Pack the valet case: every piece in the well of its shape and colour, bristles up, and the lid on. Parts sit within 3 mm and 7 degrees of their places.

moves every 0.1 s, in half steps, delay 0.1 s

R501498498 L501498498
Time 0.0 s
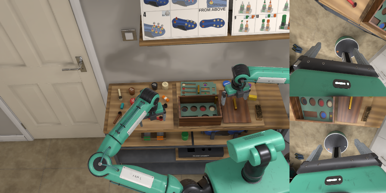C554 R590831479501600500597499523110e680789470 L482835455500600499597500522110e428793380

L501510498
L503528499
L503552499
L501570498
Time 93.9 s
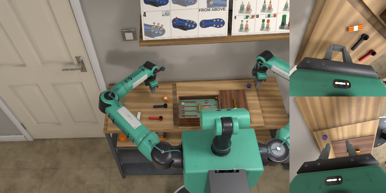C554 R642876539501600498497498400053e694811463 L483890548500600500537500407031e427813476

L590460461500512500500e532478522
L591460462500512500500e536480523
L591462462500512500500e539480525
L590470459498512499500e545482527
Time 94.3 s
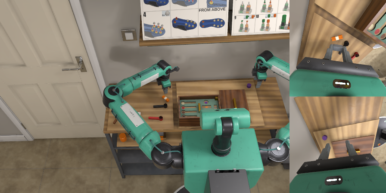C554 R642876539501600498497498400053e694811463 L503882540500600500529500404031e434807480

L592476460498512499500e549486529
L594488461500512500500e554492531
L595496459501512498500e562498534
L597498458501512498500e564498533
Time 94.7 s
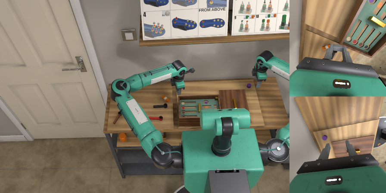C554 R642876539501600498497498400053e694811463 L524877532499600499519499402031e444803486

L595498459500512500500e570496531
L595498459500514500500e577496529
L595498459500514500500e575500527
L593500458501512498500e579500524
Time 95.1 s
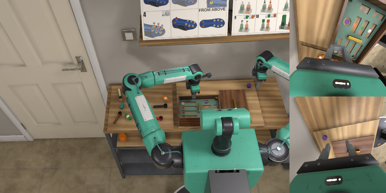C554 R642876539501600498497498400053e694811463 L546877523499600499510499400031e459801493

L592504460501512498500
L589504463500512500500
L579504466500510500500
L559504472501508498500
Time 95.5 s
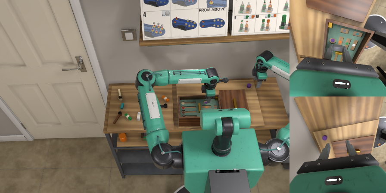C554 R642876539501600498497498400053e694811463 L567878514499600499500499400031e477802498

L538502481501506498500e537504504
L517500490e521500502
hold
hold
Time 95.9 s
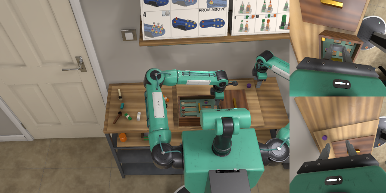C554 R642876539501600499497499400053e694811464 L577878510499600500496500400031e486802499

hold
hold
hold
L496498498
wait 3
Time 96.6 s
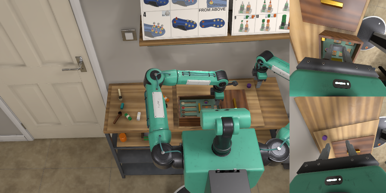C554 R642876539501600498497498400053e694811463 L577879510500600499496499400031e486802499

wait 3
L497522497
L496544498499500497500
L498544499498500488500
L500532500499500480500
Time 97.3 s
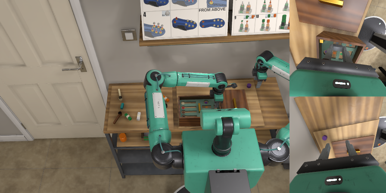C554 R642876539501600498497499400053e694811463 L577885510501600499496499400031e486806500

L499522497500500485500
L497514497500500494500
L495506496
L494502498e498496499
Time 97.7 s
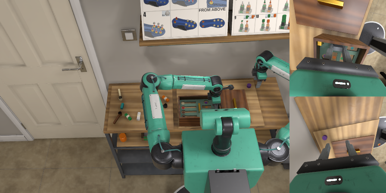C554 R642876539501600498497499400053e694811463 L576890510510599499496499400031e481811500

L494502500501500507500
L496502498501500513500
L501502498501500513500
L501502498500500511500
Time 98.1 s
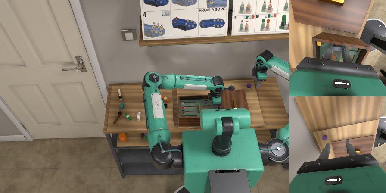C554 R642876539501600498497498400053e694811463 L576890510504600499496499400031e483810500

L499502497500500506500
L499500497501500503500
hold
hold
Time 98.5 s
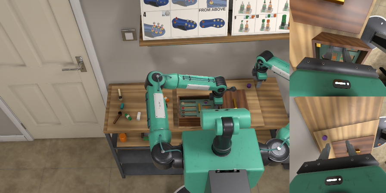C554 R642876539501600498497498400053e694811463 L576891510500600499496499400031e487809500

L498498499500500500510
L496498498500500500506
L497498497
hold
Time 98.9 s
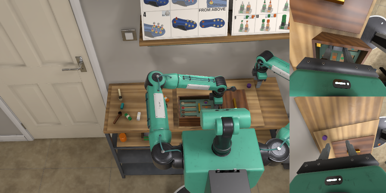C554 R642876539501600498497499400053e694811463 L576891510499600499496499400037e487809500

hold
hold
L498486499
L498470499
L499458497
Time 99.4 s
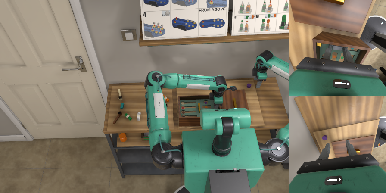C554 R642876539501600498497498400053e694811463 L576889510499600499496499400037e487809500

L496454498
L483458504500504500500
L466468510500510500503e470484494
L446480521501516498500e451492493
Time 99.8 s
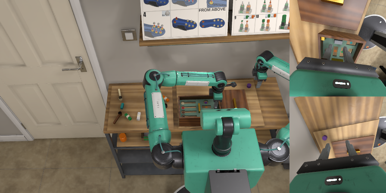C554 R642876539501600498497498400053e694811463 L573880512499600499492499400040e482803499

L428492529498522499500e438502492
L415500532498526499500e429508488
L410500534500526500500
L409500536500526500500
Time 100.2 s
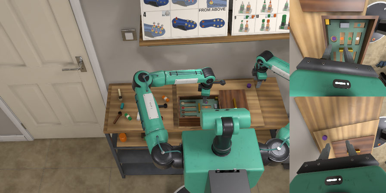C554 R642876539501600498497498400053e694811464 L558879518500600499476499403040e471803497

L409500536500528500500
L407500537502528501500e434508477
L407498537502528501500e439504475
L409498536500528500500e442506474
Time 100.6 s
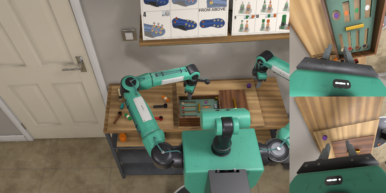C554 R642876539501600498497499400053e694811463 L537879527500600499456500410040e454806492

L413500533500526500500
L422508531500522500500
L435522525500520500500
L438540524502520501500
